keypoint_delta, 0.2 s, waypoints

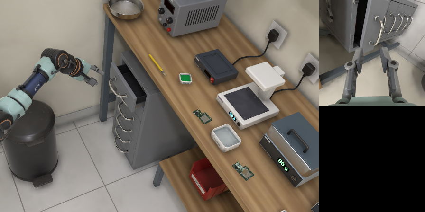R -78 1020 993, 56 70 43, -43 70 -57, 34. Camera 1199, 13 75 65, 99 -16 0

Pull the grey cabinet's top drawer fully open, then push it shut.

R495516517521478494519486509
